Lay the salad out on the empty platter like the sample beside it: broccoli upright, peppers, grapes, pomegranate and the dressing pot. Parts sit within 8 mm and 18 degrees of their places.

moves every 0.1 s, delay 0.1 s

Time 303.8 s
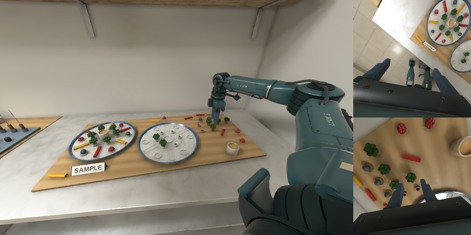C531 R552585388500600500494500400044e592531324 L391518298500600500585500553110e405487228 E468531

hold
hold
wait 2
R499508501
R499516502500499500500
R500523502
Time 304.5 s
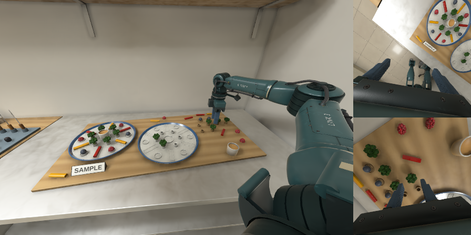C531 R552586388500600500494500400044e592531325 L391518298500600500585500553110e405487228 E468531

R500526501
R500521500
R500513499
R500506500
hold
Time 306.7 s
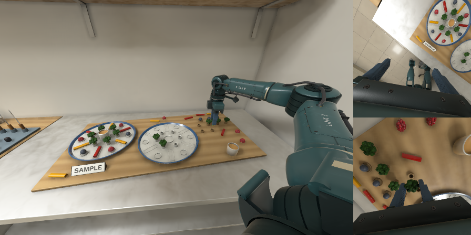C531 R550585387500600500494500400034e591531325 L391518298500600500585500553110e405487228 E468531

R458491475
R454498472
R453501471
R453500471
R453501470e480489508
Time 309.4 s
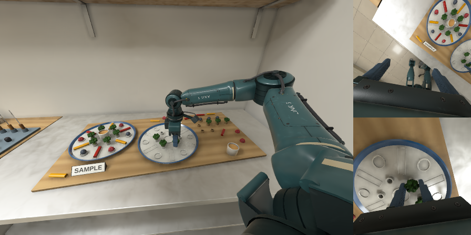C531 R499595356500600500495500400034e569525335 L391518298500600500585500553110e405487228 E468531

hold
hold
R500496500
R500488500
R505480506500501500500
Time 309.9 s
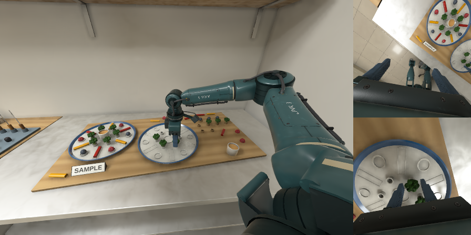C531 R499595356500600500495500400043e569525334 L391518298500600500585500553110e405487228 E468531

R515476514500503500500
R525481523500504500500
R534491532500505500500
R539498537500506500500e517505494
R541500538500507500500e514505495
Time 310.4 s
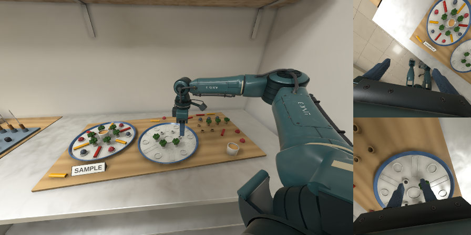C531 R509585365500600500489500401043e576524332 L391518298500600500585500553110e405487228 E468531

R540500538501507500500e511505496
R540500538501507500500e507505498
R540500537500506499500e502504500
R541501537500506499500
R539503536501506500500
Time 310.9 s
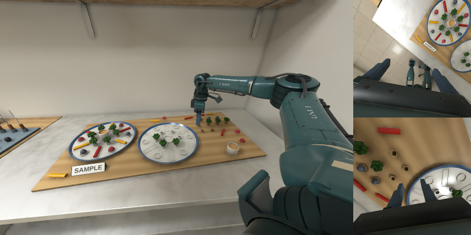C531 R532585386500600500476500403043e581527330 L391518298500600500585500553110e405487228 E468531

R535504534501505500500
R528505527500503499500
R518505518500502499500
R509504510
R503501504501500500500
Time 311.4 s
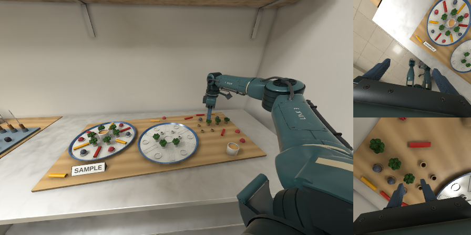C531 R549587402500600499468499405043e577530333 L391518298500600500585500553110e405487228 E468531

hold
hold
hold
hold
R500507500
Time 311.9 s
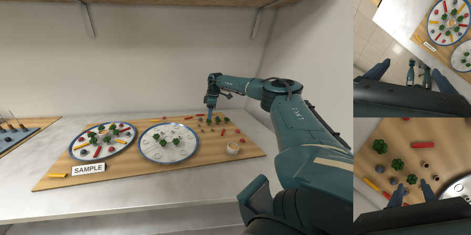C531 R549587403500600500468500405043e576531333 L391518298500600500585500553110e405487228 E468531

R500514500
R500519500
R500520500
R500516500
R500510500
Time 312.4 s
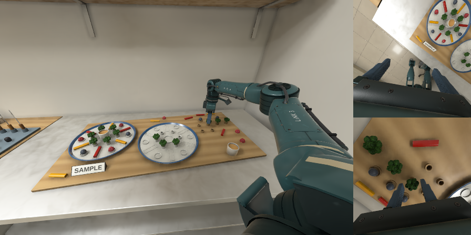C531 R549596403500600500468500405043e577533334 L391518298500600500585500553110e405487228 E468531

R500505500
hold
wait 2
R500500500500500500497
hold
hold
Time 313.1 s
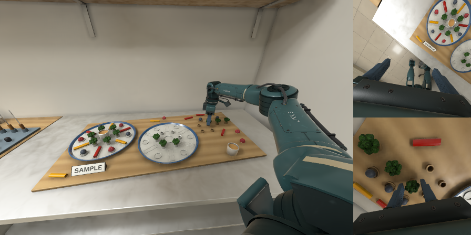C531 R549598403500600500468500405040e576534334 L391518298500600500585500553110e405487228 E468531

R500500500500500500497
hold
R500500500500500500497
hold
hold
R500495500
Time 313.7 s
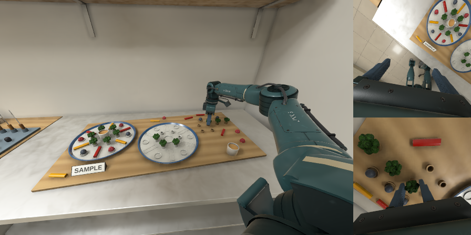C531 R549598403500600500468500405036e576534334 L391518298500600500585500553110e405487228 E468531

R499487500
R498476499
R495465499e497484498
R485464495
R470473490
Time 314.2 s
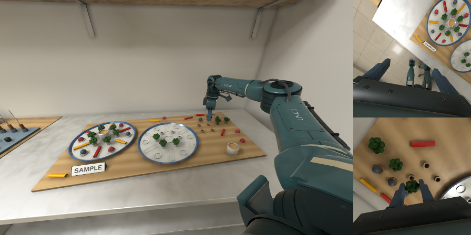C531 R548588403500600500468500405036e576530333 L391518298500600500585500553110e405487228 E468531

R459486486
R452495484
R449499482
R447501481
R448501482e476493505
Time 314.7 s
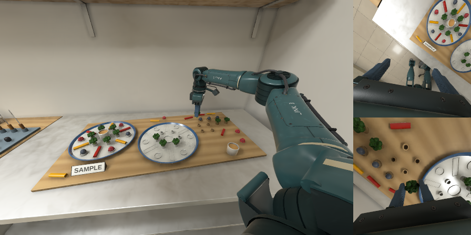C531 R526580395500600500468500405036e570525334 L391518298500600500585500553110e405487229 E468531

R448501482e473492505
R448500482
R448501482
R450503483
R454504484
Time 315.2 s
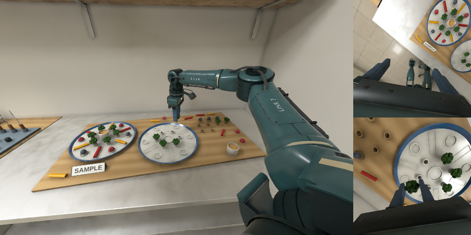C531 R497581385500600500468500405036e555523337 L391518298500600500585500553110e405487228 E468531

R464505487
R475505491
R487504496
R495501499
hold
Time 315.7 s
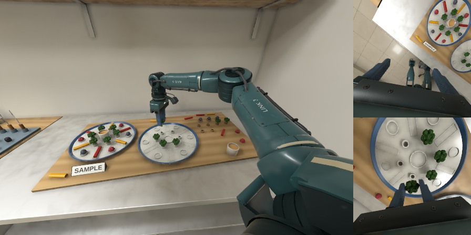C531 R480583379500600500468500405036e542523337 L391518298500600500585500553110e405487228 E468531

hold
hold
hold
R500508499
R500516499
R501523500
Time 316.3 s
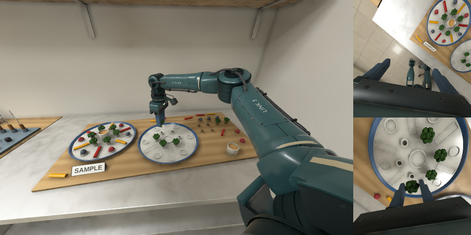C531 R480585378500600500469500405036e542524338 L391518298500600500585500553110e405487228 E468531

R501526500
R500521500
R500513500
R500505500
hold
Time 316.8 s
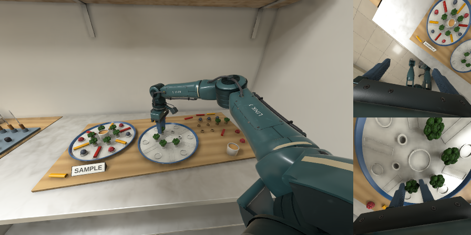C531 R480595378500600500468500405036e542529339 L391518298500600500585500553110e405487228 E468531

hold
R500500500500500500508
Re499497499
hold
hold
R500498500
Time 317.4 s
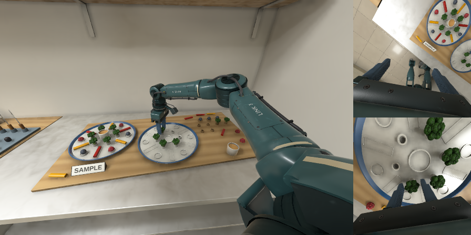C531 R480595378500600500468500405044e542528338 L391518298500600500585500553110e405487228 E468531

R500492500
R501484500
R509479503
R520479507
R534485511
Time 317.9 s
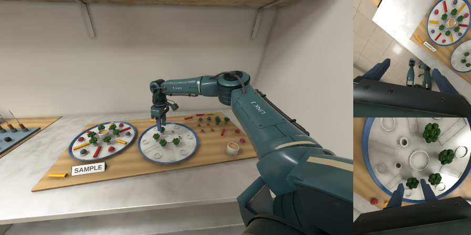C531 R482589379500600500468500405044e544525338 L391518298500600500585500553110e405487228 E468531

R546493514
R550498516
R551500517
R551500516e530500494
R551500516
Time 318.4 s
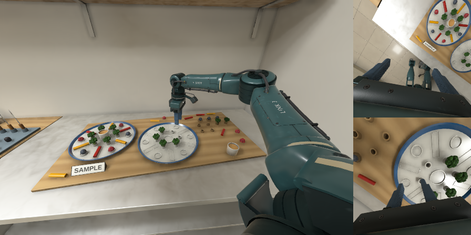C531 R505585387500600500468500405044e561525337 L391518298500600500585500553110e405487228 E468531

R550500516
R551500517
R551500517
R551500516
R550500516
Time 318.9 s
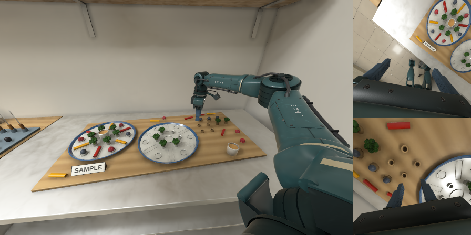C531 R533585396500600500468500405044e575527333 L391518298500600500585500553110e405487228 E468531

R549501516
R546503515
R541504513
R529505509
R517504506
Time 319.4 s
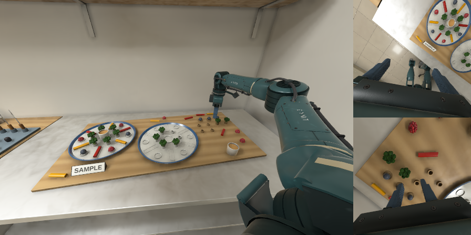C531 R559586404499600500468500405044e579531332 L391518298500600500585500553110e405487228 E468531

R508503503
hold
hold
hold
hold
R500506500
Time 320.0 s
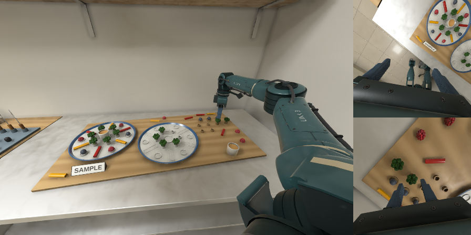C531 R564588406500600500468500405044e579532332 L391518298500600500585500553110e405487228 E468531

R500513500
R501519500
R501520500e500505501
R500516500e499503501
R499510500e499500500
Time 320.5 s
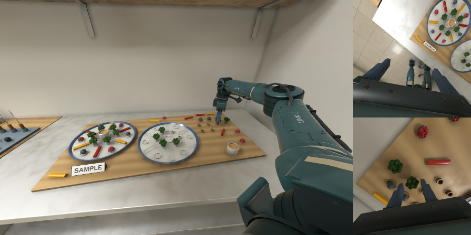C531 R564595406500600500468500405044e579535333 L391518298500600500585500553110e405487228 E468531

R500505500e500501500
hold
R501500500500500499500
hold
hold
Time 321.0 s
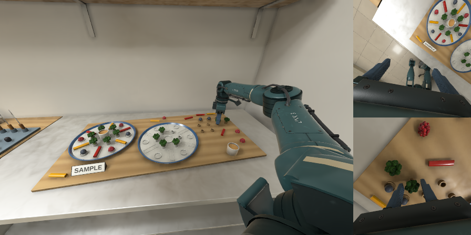C531 R564598406500600500468500405044e579535333 L391518298500600500585500553110e405487228 E468531

R499500500500500500497
R499500500500500500496
R500500500
R500500500500500500497
hold
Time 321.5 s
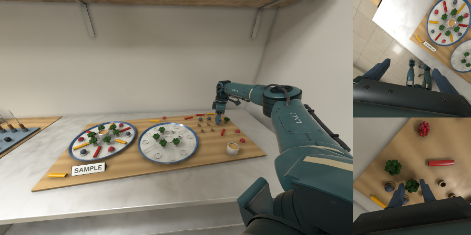C531 R564598406501600500468500405040e579535333 L391518298500600500585500553110e405487228 E468531

R500500500500500500497
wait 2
R500498500
R500491500
R500482500
R497470499
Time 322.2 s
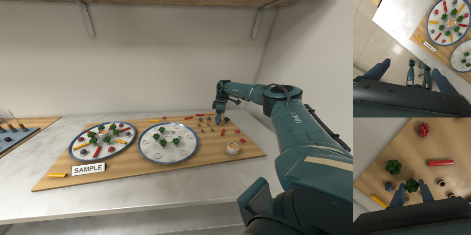C531 R564596406501600500468500405036e579534333 L391518298500600500585500553110e405487228 E468531

R491462497
R477468492
R464480488
R455491484
R450498482
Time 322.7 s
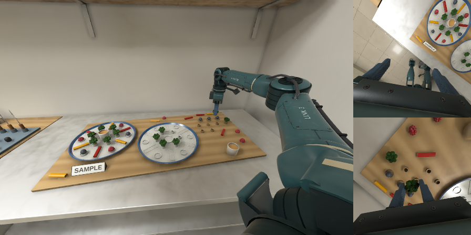C531 R555580402501600500469501405036e579528332 L391518298500600500585500553110e405487228 E468531

R448501482500500501500e490493503
R447501482e486493504
R448500482e482493505
R448501481e479494506
R448501481e476494506
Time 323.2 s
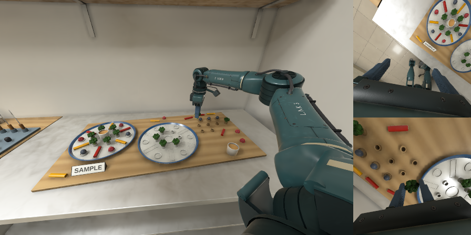C531 R526580392501600500468501405036e572524333 L391518298500600500585500553110e405487228 E468531

R448501482
R452503484
R458505485
R470505489
R481505493
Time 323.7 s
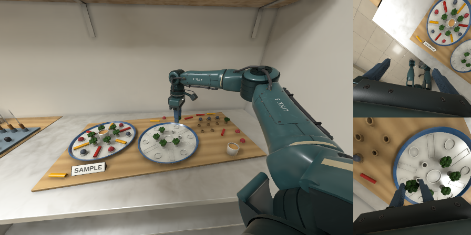C531 R500581383501600500468501405036e558522336 L391518298500600500585500553110e405487228 E468531

R491503497
hold
hold
hold
hold
R500508500
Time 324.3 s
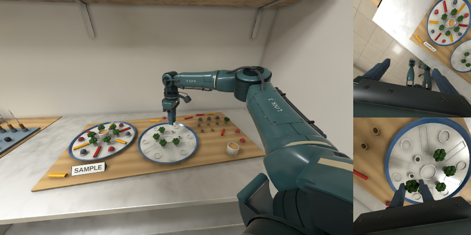C531 R495582381500600500469500405036e555523337 L391518298500600500585500553110e405487228 E468531

R500516501
R501523501
R501525500
R501521500
R500513500
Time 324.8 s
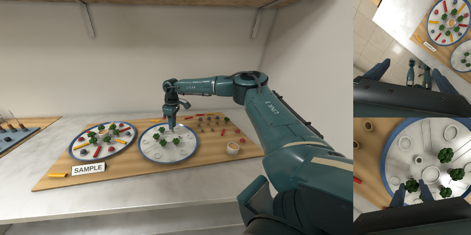C531 R495591381500600500469500405036e555527338 L391518298500600500585500553110e405487228 E468531

hold
R500501500
hold
hold
R500500500500500500508
hold
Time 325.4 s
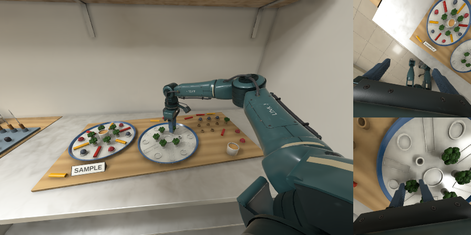C531 R495595381500600500469500405036e555528338 L391518298500600500585500553110e405487228 E468531

hold
hold
R500496500
R500488500e500492498
R506481502
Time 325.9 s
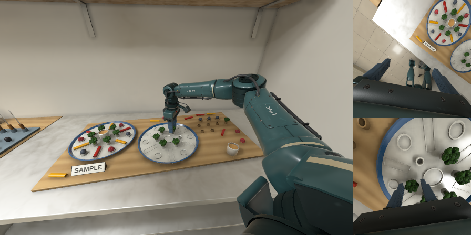C531 R495594381500600500469500405044e555528338 L391518298500600500585500553110e405487228 E468531

R516477506
R529481510
R541490513
R548497515
R550499516
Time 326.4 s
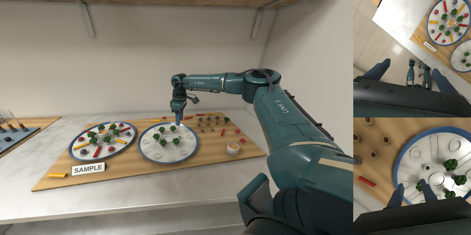C531 R507585385500600500469500405044e563524336 L391518298500600500585500553110e405487229 E468531

R550499516
R551500516e522502493
R550501516
R550500516
R550500516
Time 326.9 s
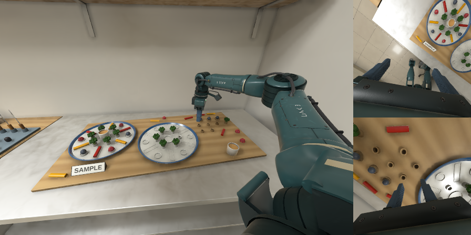C531 R534585394500600500469500405044e577527332 L391518298500600500585500553110e405487228 E468531

R550500517
R550500517
R550501516
R547502515
R542504513
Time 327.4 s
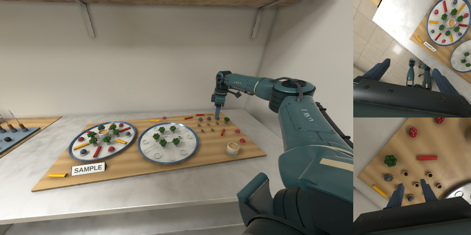C531 R562585403500600500469500405044e582531331 L391518298500600500585500553110e405487228 E468531

R533505511
R523505508
R512503504
R504501502
hold
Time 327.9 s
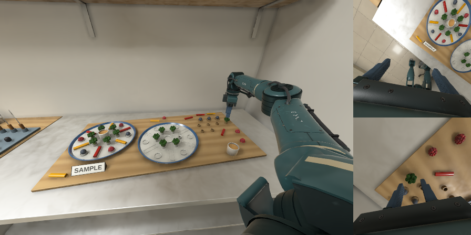C531 R578587408500600500469500405044e578534333 L391518298500600500585500553110e405487228 E468531

R500500500500500500500
hold
hold
R501506500
R502513500
R502519500
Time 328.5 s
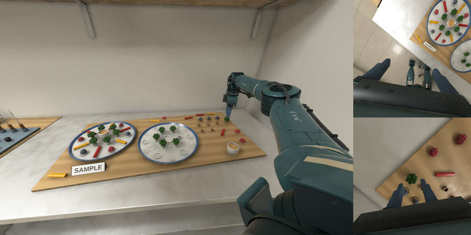C531 R578588408500600500469500405044e578534333 L391518298500600500585500553110e405487228 E468531

R501521500
R500516501
R499510500
R499505500
hold
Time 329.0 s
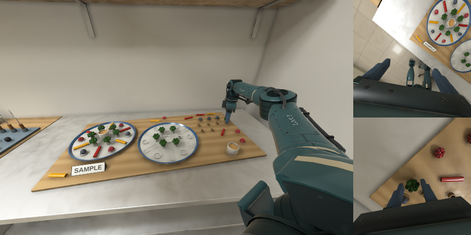C531 R579597408500600500469500405044e578538333 L391518298500600500585500553110e405487228 E468531

hold
hold
R500499500500500500497
hold
hold
R500500500500500500497
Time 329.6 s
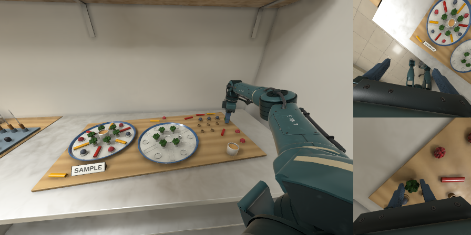C531 R579598408500600500469500405041e578538334 L391518298500600500585500553110e405487228 E468531

hold
R500500500500500500497
hold
hold
R500496500
R500488500
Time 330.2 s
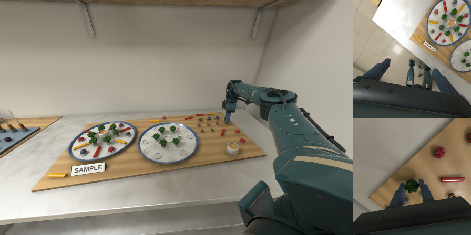C531 R579598408500600500469500405036e578538333 L391518298500600500585500553110e405487228 E468531

R497476499
R493464497
R484464492e508479493
R472473485
R463485480
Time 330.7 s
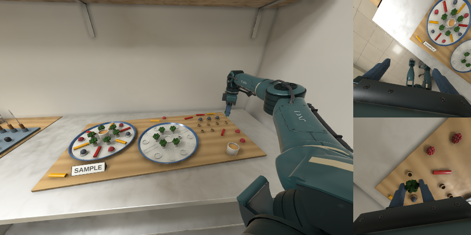C531 R575584407500600500469500405036e580531332 L391518298500600500585500553110e405487228 E468531

R456495478
R453500476
R452501475
R452500475
R452500475e493493503
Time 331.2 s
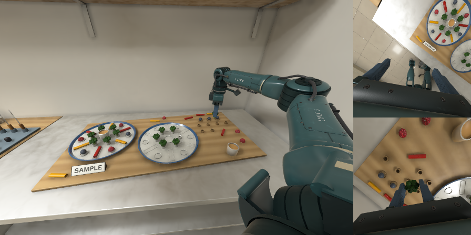C531 R552580394500600501469501405036e586528328 L391518298500600500585500553110e405487228 E468531

R451500476e489491504
R452500476e487492505
R452501475e484494507
R452501475e482493507
R455503476e480493507
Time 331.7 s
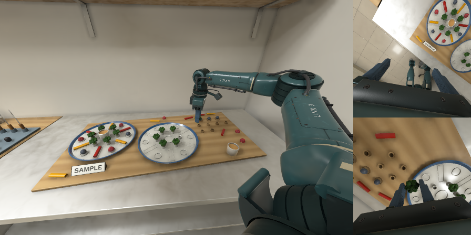C531 R525580381500600501469501405036e580524330 L391518298500600500585500553110e405487228 E468531

R459504479e479494507
R467505483
R478505489
R488504494
hold
